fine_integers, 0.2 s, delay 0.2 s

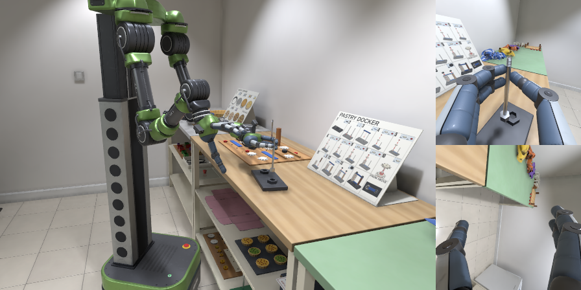R 533 -537 226, 73 -50 -45, 38 -25 89, 126, tips 0 -75 146, 12 74 147, -12 74 147. L 641 -205 162, 77 -64 1, -64 -77 0, 4, tips 0 10 146, 12 -11 147, -12 -11 146. Base. Camera 691 -1395 482, -22 94 -26, 97 23 1
53320,-53734,22633,18530,9785,5968,12610,0,-7488,14558,1151,7366,14673,-1152,7367,14673,64088,-20545,16220,18113,-6548,18235,358,0,984,14609,1152,-1109,14663,-1151,-1059,14642,0,0,0

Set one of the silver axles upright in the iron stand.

53309,-53741,22638,18532,9780,5989,12610,0,-7483,14560,1152,7360,14675,-1151,7360,14675,64434,-23799,15325,17785,-6972,17869,46,0,304,14256,1151,-479,14404,-1151,-418,14386,6,9,2
